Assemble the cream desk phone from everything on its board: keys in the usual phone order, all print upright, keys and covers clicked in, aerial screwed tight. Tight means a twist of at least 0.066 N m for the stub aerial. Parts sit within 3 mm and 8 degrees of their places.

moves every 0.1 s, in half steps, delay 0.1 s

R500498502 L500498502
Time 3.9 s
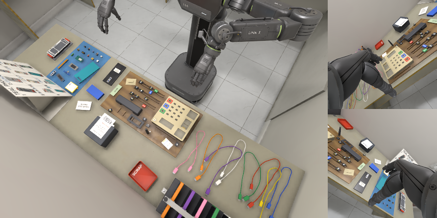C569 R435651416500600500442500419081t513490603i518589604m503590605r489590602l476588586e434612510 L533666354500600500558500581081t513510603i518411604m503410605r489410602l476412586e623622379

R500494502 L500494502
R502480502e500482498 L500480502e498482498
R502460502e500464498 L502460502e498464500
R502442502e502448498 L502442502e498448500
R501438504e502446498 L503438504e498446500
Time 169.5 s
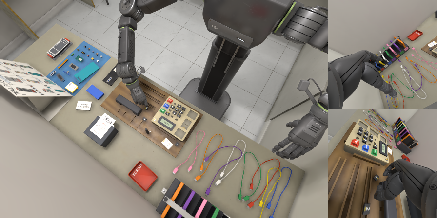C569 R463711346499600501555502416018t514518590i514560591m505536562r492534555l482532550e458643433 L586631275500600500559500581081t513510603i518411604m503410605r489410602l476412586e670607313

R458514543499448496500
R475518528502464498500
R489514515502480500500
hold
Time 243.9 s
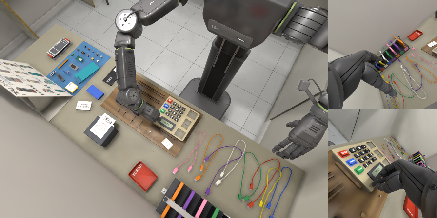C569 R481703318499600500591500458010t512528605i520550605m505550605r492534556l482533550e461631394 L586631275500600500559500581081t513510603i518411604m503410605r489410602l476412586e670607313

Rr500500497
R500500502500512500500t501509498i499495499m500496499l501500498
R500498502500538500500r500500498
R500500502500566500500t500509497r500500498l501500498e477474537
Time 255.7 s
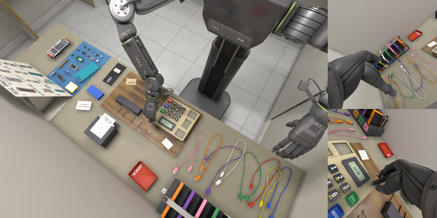C569 R481704319500600502481502402018t512524604i520554605m505555605r492534555l482533550e457615395 L586631275500600500559500581081t513510603i518411604m503410605r489410602l476412586e670607313

R498498500498460498500e501486496
R500498502500464498500e505478487
R500498502500466498500
R503500504500464498500e519458463
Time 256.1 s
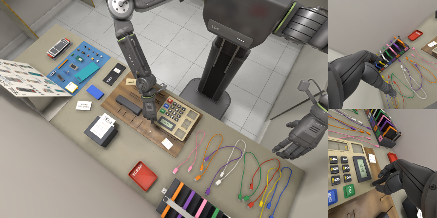C569 R481703318500600500507500400018t512524604i520554605m505555605r492534555l482533550e457612396 L586631275500600500559500581081t513510603i518411604m503410605r489410602l476412586e670607313

R503500504500464500500e528448449
R504500497498466502500e509496484 Le497500496
R497496496498466502500e483554538
R496498503500464500500
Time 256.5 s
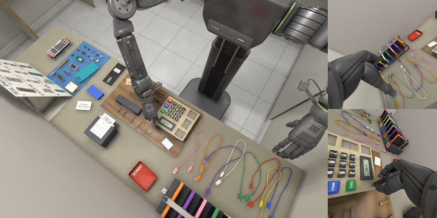C569 R481704318500600500530500405018t512524604i520554605m505555605r492534555l482533550e459607390 L586631275500600500559500581081t513510603i518411604m503410605r489410602l476412586e670607313

R494496509500462498500
R496496509500460498500
R499498504498462500500
R500498502498462500500
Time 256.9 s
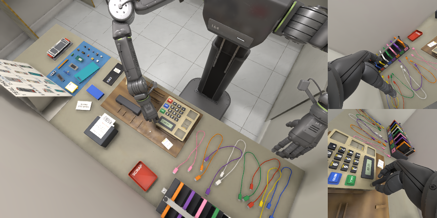C569 R480703318500600501549501413018t512524604i520554605m505555605r492534555l482533550e456619399 L586631275500600500559500581081t513510603i518411604m503410605r489410602l476412586e670606313

R500500502500454500500
R500500502500426500500
R500498502500398500500
R502498502500388498500e545536430
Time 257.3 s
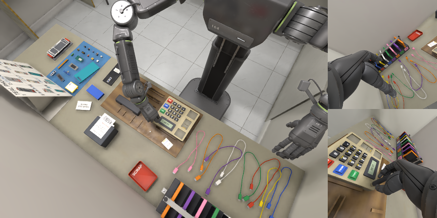C569 R480703318499600501571501429018t512524604i520554605m505555605r492534555l482533550e457626399 L586631275500600500559500581081t513510603i518411604m503410605r489410602l476412586e670606313

R502498502500400498500t500503500i500497500m500497500
R502498502500434498500t500504500i500496500m500495500
R502496502t500504500i500495500m500495500
R501498504500488500500t500504500i500495500m500495500
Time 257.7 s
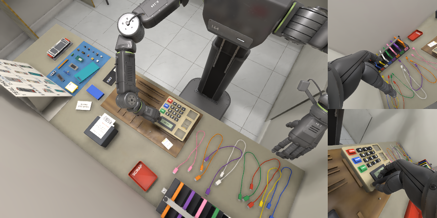C569 R480703318500600500597500478014t512526604i520552605m505552605r492534555l482533550e464631388 L586631275500600500559500581081t513510603i518411604m503410605r489410602l476412586e670607313

Rt501500500i499500500m500499500
Rt501505498i499499499m500498498r500500499l500500499
Rt501509497i499497498m500496497r500500497l500500498
Rt501508498m500497498l501500498
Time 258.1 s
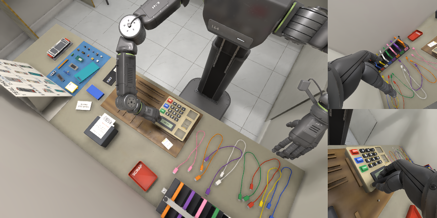C569 R481703318500600500599500483010t513528604i519550605m505550605r492534555l482533550e465632387 L586631275500600500559500581081t513510603i518411604m503410605r489410602l476412586e670607313

R500498502500506500500m500496499l501501498
R501498504498532500500r500500498l501501498
R499498504498564502500t500507498r499500498l500500498
R499498504500598502500t500506498i500498500m500497499r499500498l500500498e457474568
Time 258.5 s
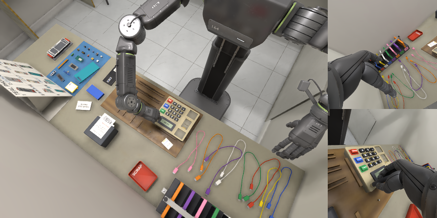C569 R481703318500600500598500478008t513529604i520549605m505549605r492534552l483533547e464632388 L586631275500600500559500581081t513510603i518411604m503410605r489410602l476412586e670607313

R499498504500616500500r500500498l500500498
R501498504498606498500t501507498i499496499m500496498r500500498
R501498504497584496500m500495498r500501498l500501498e480448520
R500498502498568498500t501507498
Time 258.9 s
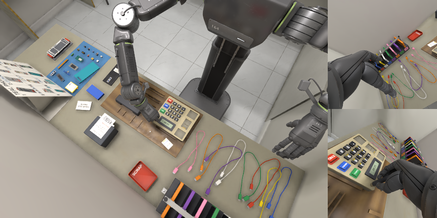C569 R481703318499600501570502428008t512530604i520550605m505550605r492534550l482533545e457626399 L586631275500600500559500581081t513510603i518411604m503410605r489410602l476412586e670607313

R500498502498560498500r500501498
R501498504498556500500l500501499e506434470
R503498505500556498500m499495498r500501499
R503498505500556498500
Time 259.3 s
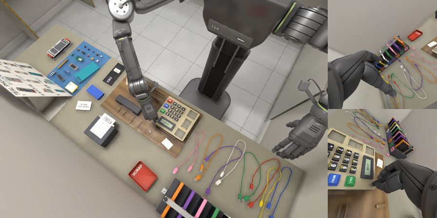C569 R481703318499600500539501408008t513529604i520550605m506550605r492535547l482535543e457615397 L586631275500600500559500581081t513510603i518411604m503410605r489410602l476412586e670607313

R501498504500560498500
R499498504498560500500
R499498504498572500500
R500498502498596500500
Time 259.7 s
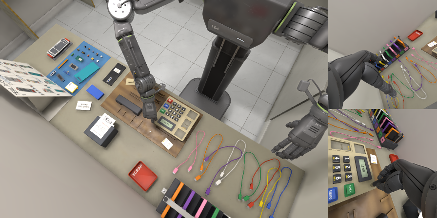C569 R481703318500600501508501400008t512530604i519549605m505550605r492536547l482535543e455620401 L586631275500600500559500581081t513510603i518411604m503410605r489410602l476412586e670607313

R498498502498620500500e521568483
R498498502498636500500
R500498502498642502500e544544428
R504500501500644500500e554480385
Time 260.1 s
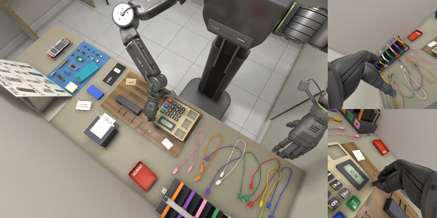C569 R481703318501600501459501409008t512530604i519550605m505550605r492536547l482535543e458631400 L586631275500600500559500581081t513510603i518411604m503410605r489410602l476412586e670607313

R505500503502638502500e568412351
R501498504503622504500e575390356
R496496503501598506500t500503499i500497499m500496498e571410389
R496494503501562504500t499500500i500499500m500499500
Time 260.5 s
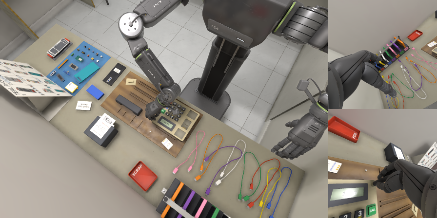C569 R481704318502600500404502472007t512531604i520550605m505551605r492536547l482535543e467623380 L585631275500600500559500581081t513510603i518411604m503410605r489410602l476412586e670607313

R497494505500532502500t500499500i500501500m500501500
Rt501499500i500502500m500502500
Rt501498500i500502500m500502500
Rt500498500i500503500m500503500
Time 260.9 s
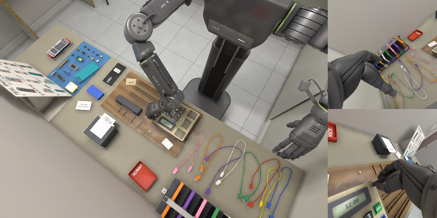C569 R481703318500600499400500499011t512528604i520551605m505552605r492536547l482535543e473617372 L586631275500600500559500581081t513510603i518411604m503410605r489410602l476412586e670607313

Rm500502500
hold
Rt500499500r500500503l500499503
Rt500498500r500499503
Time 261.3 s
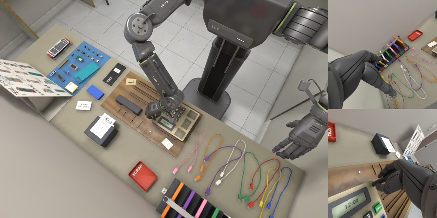C569 R481703318500600500400500500015t512526604i520554605m505554605r492536547l482535543e473617372 L586631275500600500559500581081t513510603i518411604m503410605r489410602l476412586e670607313

Ri500501500r500498506l500498505
Rr500499504l500500503
hold
R500500502r500500502l500500501
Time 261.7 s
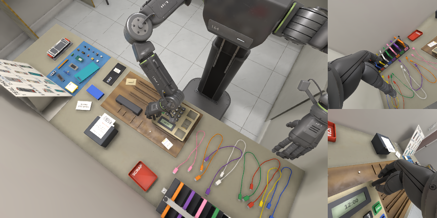C569 R481703318500600500400500500017t512525604i520554605m505554605r492534553l482533548e473617372 L586631275500600500559500581081t513510603i518411604m503410605r489410602l476412586e670607313

R500500502500498500500m501500500e505492495
R500500502500478500500e503480495
R500500502500452500500r500500501l501499502
R499500504502420500500
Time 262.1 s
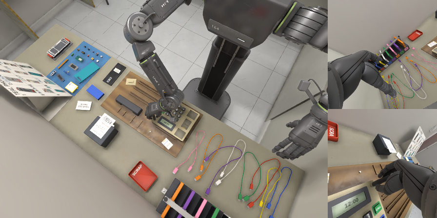C569 R481703318500600500400500493018t512524604i520555605m506554605r492534555l481533549e473616372 L586631275500600500559500581081t513510603i518411604m503410605r489410602l476412586e670607313

R499502506502394500500e450490555
R499500506500380498500e430514588
R499498506500374498500e426534607
R499496504498372500500e434530607
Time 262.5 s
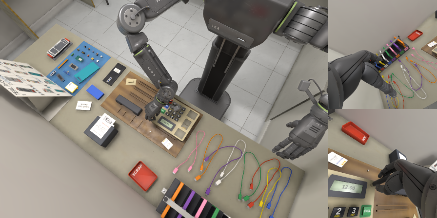C569 R481704318500600501421501439018t512524604i520555605m506554605r492534555l482532550e466613379 L586631275500600500559500581081t513510603i518411604m503410605r489410602l476412586e670606313

R497496505498370500500e451514590
R497498505498370500500e467496566
R499498504498372498500e484474530
R498498500496398499500
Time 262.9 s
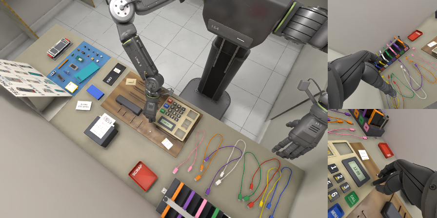C569 R481704319499600502483502402018t512524604i520555605m506554605r492534555l482532550e457616395 L586631275500600500559500581081t513510603i518411604m503410605r489410602l476412586e670607313

R498494498495430497500e513452473
R498494498496458499500
R496496501498470500500e516464470
R498498500500474500500e509488484 Le498498500
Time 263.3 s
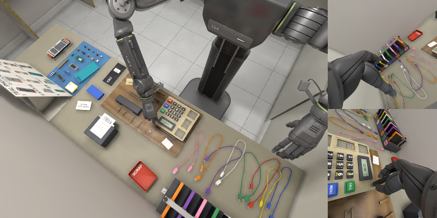C569 R481704318500600500524500403018t512524604i520555605m506555605r492534555l482532550e458609393 L586631275500600500559500581081t513510603i518411604m503410605r489410602l476412586e670607313

R498498500500474500500
R502498502500474500500
R503498504500472500500
R501498504500472498500
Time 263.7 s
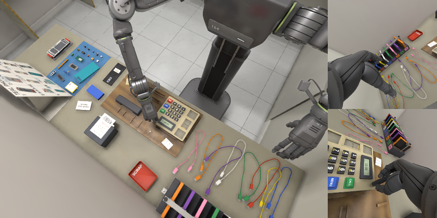C569 R481704318499600500536501407018t512524604i520555605m506555605r492534555l482532550e458610393 L586631275500600500559500581081t513510603i518411604m503410605r489410602l476412586e670607313

R501498504500466498500e492574538
R499500504500438500500
R499500504498410500500
R499498504498398498500
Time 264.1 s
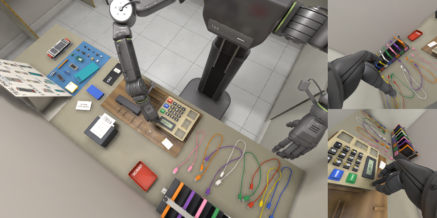C569 R481704318499600501560502420018t512524604i520555605m506555605r492534555l482532550e456622399 L586631275500600500559500581081t513510603i518411604m503410605r489410602l476412586e670607313

R502498502497408496500t501502500i500497500m500496500
R502496502498438498500t501504500i500496500m500495500
Ri500495500m500495500
Rt500503501i500495500m500496500
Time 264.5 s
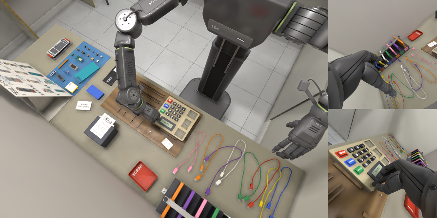C569 R481704318500600500590500456012t513527604i520552605m506551606r492534555l482532550e460631395 L586631275500600500559500581081t513510603i518411604m503410605r489410602l476412586e670607313

Rt500500499i500499500m500499499
Rt500505498i499499499m499497498r500500499l500501499
R498500502500506500500t501506498i499499499m499496498r500500497l500500498
R498500502500530500500t501506498i499497499
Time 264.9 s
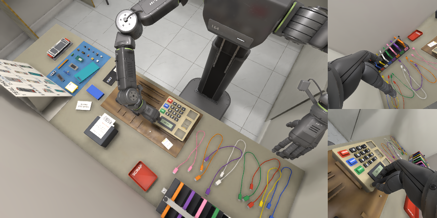C569 R481703318500600500591500458009t513528604i520550605m505550605r492534555l482533550e461631394 L586631275500600500559500581081t513510603i518411604m503410605r489410602l476412586e670607313

R499498504500558500500l501500498
R499498504500586502500t500505499r500500498l501500498e472464541
R499500504500602502500t500506499m500496498r500500498
R501500504498598500500i500496499m500495498r500500498l500500498
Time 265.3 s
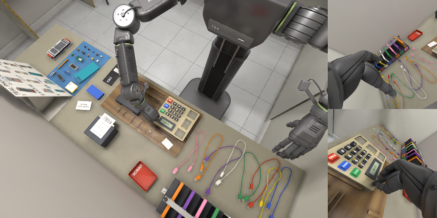C569 R481704318499600501572502430008t513529604i519550605m505549605r492534552l483533547e458629398 L586631275500600500559500581081t513510603i518411604m503410605r489410602l476412586e670607313

R501498504498586498500t500507498i500495498r500500498l500500498
R503498505497574496500r500500498e495468503
R505500505499576496500r500500498l500501498
R503500504498592498500
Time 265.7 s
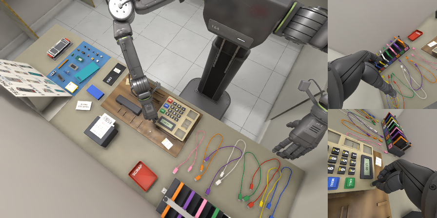C569 R481704318499600501530502405007t512529604i520549605m505550605r492534549l482533545e456618399 L586631275500600500559500581081t513510603i518411604m503410605r489410602l476412586e670607313

R501498504496612501500
R498498502496626501500i499497499r499501499l500501499e517580505
R498498500496632501500
R500498500496632501500m500492497e537556450
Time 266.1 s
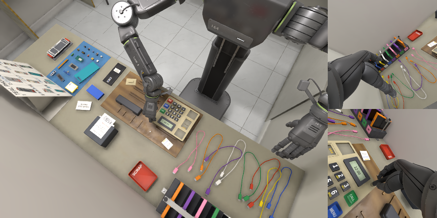C569 R481704318500600501470502405007t512530604i520549605m505550606r492534548l482534543e456629404 L586631275500600500559500581081t513510603i518411604m503410605r489410602l476412586e670607313

R502498502498632502500e543522420
R506500501500630500500m500494497r500501499e550448373
R504500501502626502500e563392348
R498498502503614504500e573386356
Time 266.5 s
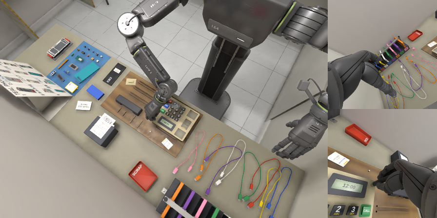C569 R481704318502600500413502450007t511530603i520549605m505551606r491535547l482535543e462633392 L585631275500600500559500581081t513510603i518411604m503410605r489410602l476412586e670607313

R496494503503594505500t502503499i499497499m500495498e573412389
R496494503501560504500t500501500i500499500m500499500
R499496504500530502500t500499500i500501500m500501500
Rt500499500i500502500m500502500
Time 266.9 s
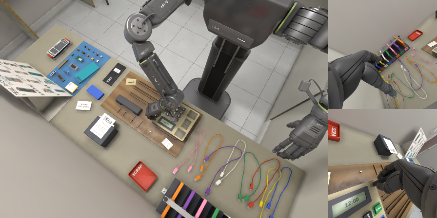C569 R481704318500600500400500497009t511529604i520550605m506551606r491535547l482535543e472618373 L586631275500600500559500581081t513510603i518411604m503410605r489410602l476412586e670607313

Rt500498500i500502500m500502500
Ri500502500m500502500
hold
Rm500502500r500500501l500500501
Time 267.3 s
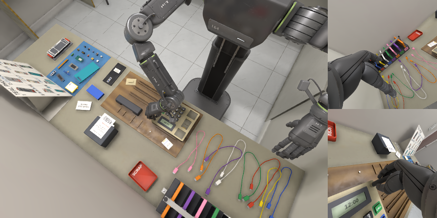C569 R481704318500600500400500499013t511527604i520552605m506554606r491535547l482535543e473617372 L586631275500600500559500581081t513510603i518411604m503410605r489410602l476412586e670607313

Rt501498500i500501500r500499503l501498502
Ri500502501m500501500l500499504
Rt501498501r500499505l500499503
hold
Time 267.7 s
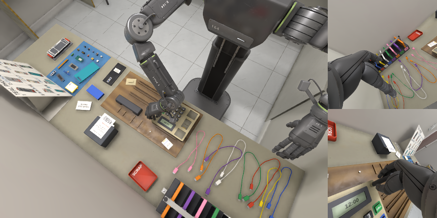C569 R481704318500600500400500499017t512525604i520554605m506555606r492534550l482533546e473617372 L586631275500600500559500581081t513510603i518411604m503410605r489410602l476412586e670607313

Rr500500504l500500501
Rr500500502l500500501
Rr500500502
Rl501500501e508488490
Rt500499500r500500501l501500501e513476485
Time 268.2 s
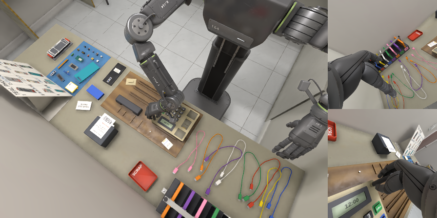C569 R481704318500600500400500499018t512525605i520554606m506555606r492534554l481533548e473617372 L586631275500600500559500581081t513510603i518411604m503410605r489410602l476412586e670607313

R500498502500498500500l500500501e517466482
R498496502500474500500l500500502e506462491
R498498502500444500500
R497498505500408500500e457480541
